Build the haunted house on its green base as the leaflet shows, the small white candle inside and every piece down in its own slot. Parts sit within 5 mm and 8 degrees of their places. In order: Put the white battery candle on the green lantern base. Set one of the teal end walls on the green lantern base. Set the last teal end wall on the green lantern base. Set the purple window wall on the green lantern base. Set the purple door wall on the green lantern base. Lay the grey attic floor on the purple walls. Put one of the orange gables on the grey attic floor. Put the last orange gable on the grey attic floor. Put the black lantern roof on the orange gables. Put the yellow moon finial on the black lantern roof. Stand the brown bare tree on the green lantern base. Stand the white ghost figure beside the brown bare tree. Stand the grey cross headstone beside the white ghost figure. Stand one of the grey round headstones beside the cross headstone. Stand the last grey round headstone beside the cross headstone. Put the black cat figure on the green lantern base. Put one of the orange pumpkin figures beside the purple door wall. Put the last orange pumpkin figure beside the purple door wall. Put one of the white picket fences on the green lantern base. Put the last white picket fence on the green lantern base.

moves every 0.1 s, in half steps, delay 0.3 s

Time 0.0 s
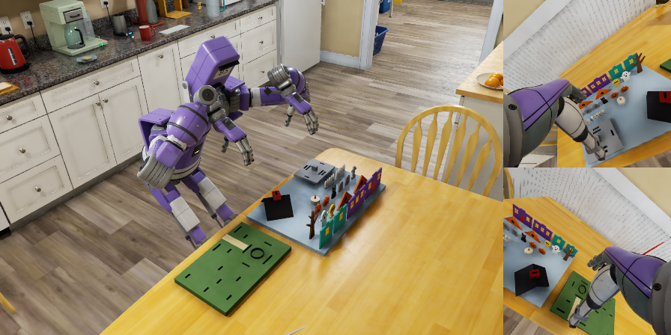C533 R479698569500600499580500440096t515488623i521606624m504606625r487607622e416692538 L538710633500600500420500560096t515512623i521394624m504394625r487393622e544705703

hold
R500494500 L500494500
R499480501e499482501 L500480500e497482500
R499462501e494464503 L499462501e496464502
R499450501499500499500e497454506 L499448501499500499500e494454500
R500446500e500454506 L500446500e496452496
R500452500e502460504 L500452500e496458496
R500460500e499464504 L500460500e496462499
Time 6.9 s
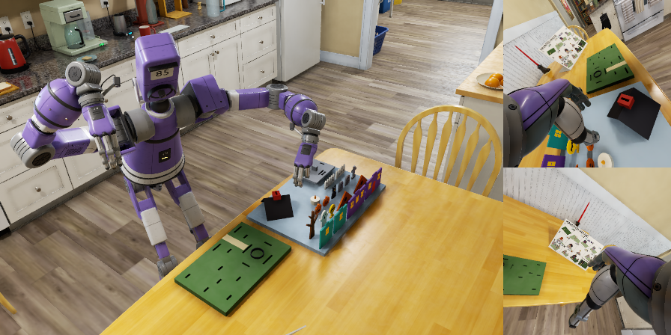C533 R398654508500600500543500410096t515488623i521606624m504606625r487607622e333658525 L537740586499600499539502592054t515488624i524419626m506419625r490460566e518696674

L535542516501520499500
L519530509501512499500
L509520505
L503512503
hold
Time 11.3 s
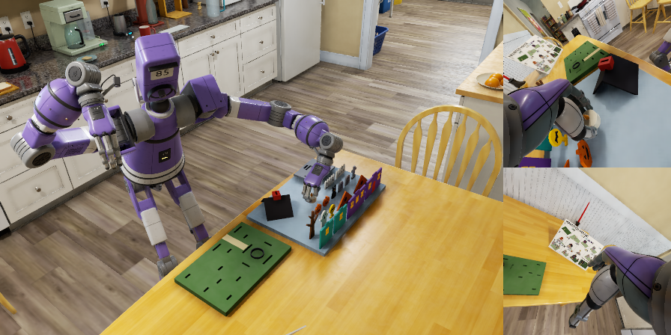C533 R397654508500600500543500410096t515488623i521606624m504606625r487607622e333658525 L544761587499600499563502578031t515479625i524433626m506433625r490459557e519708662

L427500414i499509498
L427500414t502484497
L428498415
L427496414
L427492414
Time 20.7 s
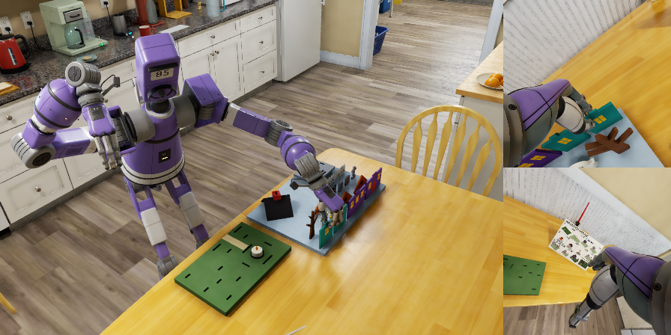C533 R397654507500600500543500410096t515488623i521606624m504606625r487607622e333658525 L556755540501600499423501564003t515464624i524447625m506446625r490460565e517713629

Lr500500497
hold
L500498500i498507497r500499497
L500488500
L497474500
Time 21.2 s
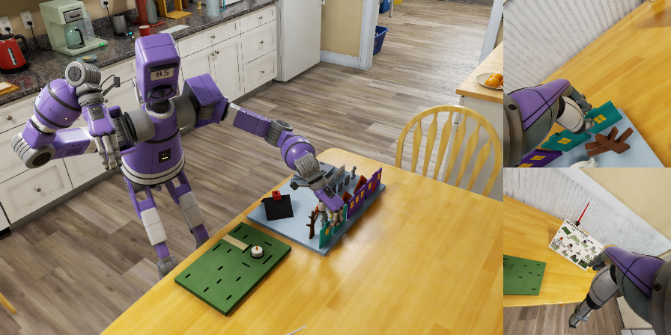C533 R397654507500600500543500410096t515488623i521606624m504606625r487607622e333658525 L556755540501600499423501564001t515463624i524446626m506446625r490460561e517713629

L491458498501506499500r500499498
L484448494501516499500
L467452483500526500500
L448462474499534501500e504484496
L436472469501538501500e501488490
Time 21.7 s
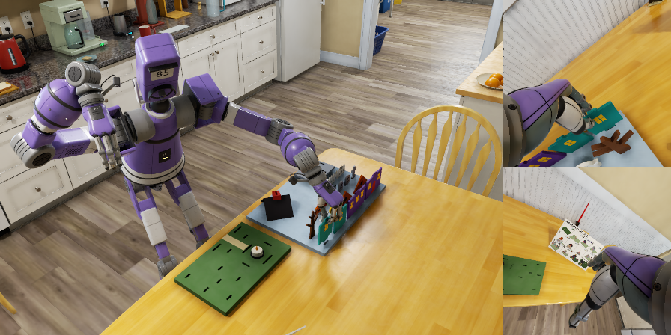C533 R397654508500600500543500410096t515488623i521606624m504606625r487607622e333658525 L555748539502600499425502566001t515463624i524447625m506447625r490458557e518712629

L435482470500538500500e500494489
L439492471500538500500
L444492473500538500500
L442494474500538503500
L442496474499538501500
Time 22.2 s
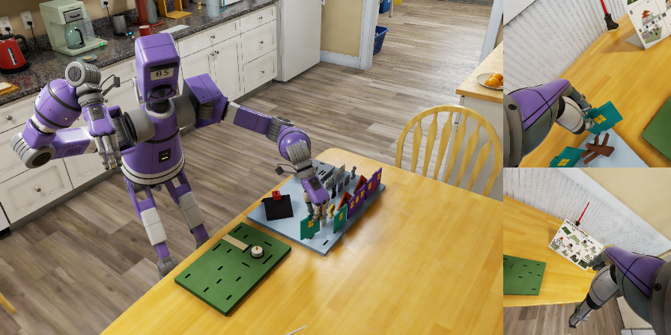C533 R397654507500600500543500410096t515488623i521606624m504606625r487607622e333658525 L540740532502600499450502586001t515463624i524447625m506447625r490458556e518708627

L445496474500538500500
L444498475500538500500
L445498477500536500500
L442500477499538501500
L442502477500538503500
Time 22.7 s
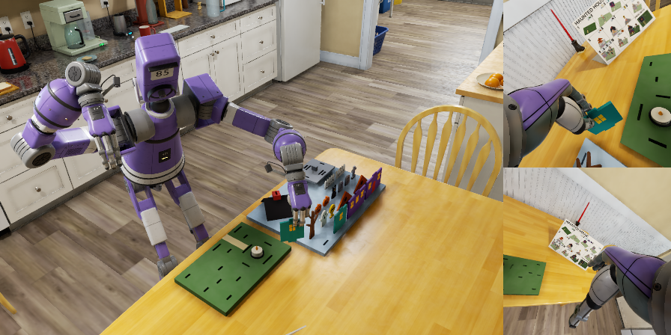C533 R397654508500600500543500410096t515488623i521606624m504606625r487607622e333658525 L526739526501600499480502598001t515463624i524447625m506447625r490458556e517709622

L442504477501538501500
L444504478500536500500
L440506477500538500500
L438508479500538500500
L435510476499538501500e481498464
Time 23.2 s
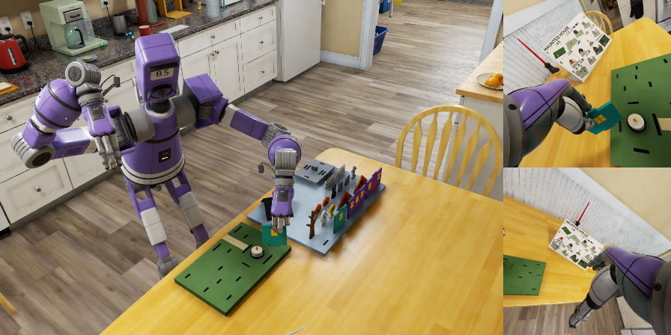C533 R397654507500600500543500410096t515488623i521606624m504606625r487607622e333658525 L510739519500600499518501598001t515463624i524447625m506447625r490458556e514710615

L435516476499536501500
L434520477500536500500
L444528481500530500500
L463532485500522500500
L481532494500512500500
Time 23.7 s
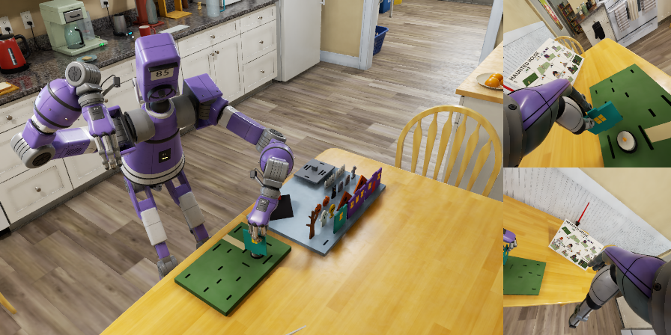C533 R397654508500600500543500410096t515488623i521606624m504606625r487607622e333658525 L492742513499600498551502586001t515463624i524447625m506447625r490458556e509710606

L496524499
L500512500
L500504500
hold
hold
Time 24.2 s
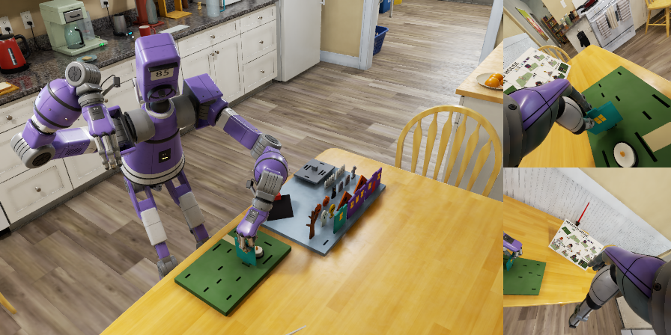C533 R397654508500600500543500410096t515488623i521606624m504606625r487607622e333658525 L486750510499600498562502578001t515463624i524447625m506447625r490458556e504713600

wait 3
L499500499500502503500
L499502499499502504500
L499506499
L500510500
L500510500
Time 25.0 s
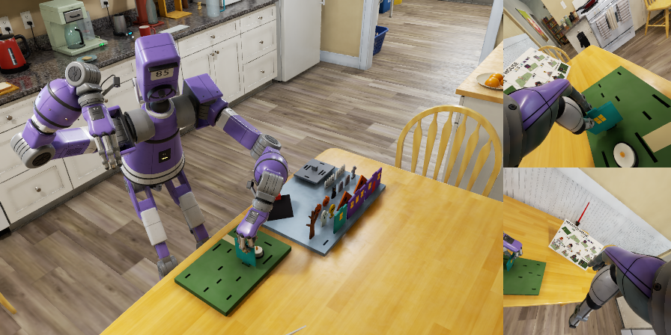C533 R397654508500600500543500410096t515488623i521606624m504606625r487607622e333658525 L485750510498600498563503578001t515463624i524447625m506447625r490458556e504714600

L500512500
L500512500
L500512500
hold
L500502500
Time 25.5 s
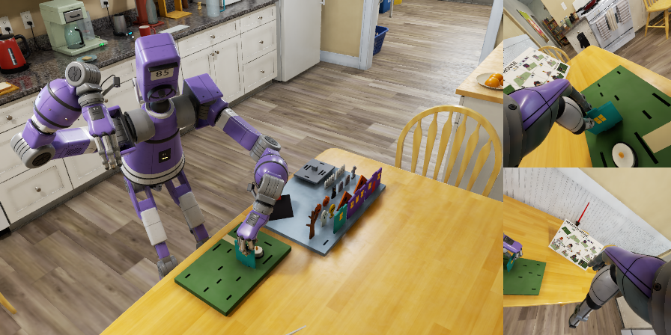C533 R397654507500600500543500410096t515488623i521606624m504606625r487607622e333658525 L485753510497600498563503578001t515463624i524447625m506447625r490458556e503715600

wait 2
Lt501491497i499504498m500503498r500499500
L500498500t500498500i500501500m500501500r500499500
Lt500501500i500499500m500499500r500501500
L500494500t500502500i500499500m500499500r500501500
L500486500t500502500i500498500m500498500
L500474500t500502500i500497500m500498500
L501454501500494500500t500506500i500491500m500492500r500501502
